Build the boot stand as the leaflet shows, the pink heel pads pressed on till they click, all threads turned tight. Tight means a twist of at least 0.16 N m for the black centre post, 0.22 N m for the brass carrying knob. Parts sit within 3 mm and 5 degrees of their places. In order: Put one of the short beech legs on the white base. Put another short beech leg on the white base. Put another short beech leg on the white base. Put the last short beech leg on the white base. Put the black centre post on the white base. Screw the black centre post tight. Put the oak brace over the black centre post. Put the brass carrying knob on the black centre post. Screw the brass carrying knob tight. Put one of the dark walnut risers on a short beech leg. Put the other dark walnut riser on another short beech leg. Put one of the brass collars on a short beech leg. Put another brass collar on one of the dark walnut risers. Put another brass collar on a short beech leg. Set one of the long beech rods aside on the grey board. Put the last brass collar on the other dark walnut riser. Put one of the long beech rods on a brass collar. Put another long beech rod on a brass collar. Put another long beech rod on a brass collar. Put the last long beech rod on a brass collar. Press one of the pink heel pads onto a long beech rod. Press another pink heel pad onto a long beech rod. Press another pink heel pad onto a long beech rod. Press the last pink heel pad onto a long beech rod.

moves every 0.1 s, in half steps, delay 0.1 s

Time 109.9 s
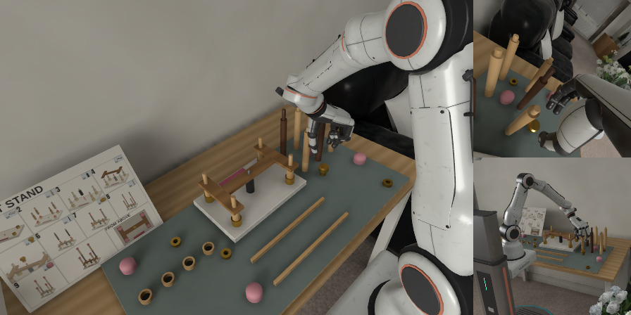C540 R561659445499600499585502552052t522530677i534603678m509603678r486557594l470556585e560531344

R504562500503498499500
R501544498
R499520497
R499506497
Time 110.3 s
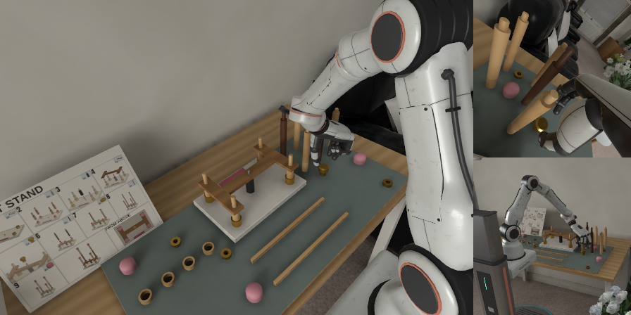C540 R563673445499600499583501555052t522530677i534603678m509603678r486557594l470556585e558536352

hold
hold
R501516498t499505500i500495500m500494500
R501532498503500499500
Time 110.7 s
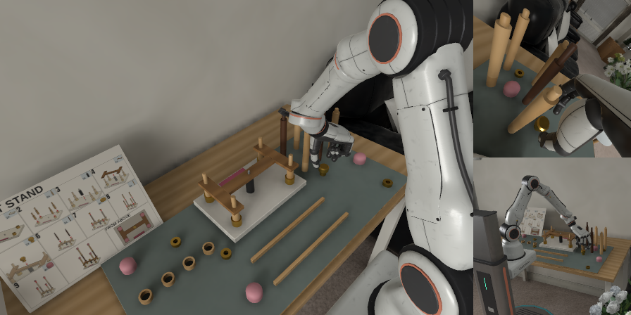C540 R563673445499600500583501555052t522530677i534603678m509603678r486557594l470556585e558536352

R500538500t500505500i500495500m500494500
R500532500t500504500i500495500m500494500
R501516498500498500500t500504500i500495500m500494500
Rt500504500i500495500m500494500
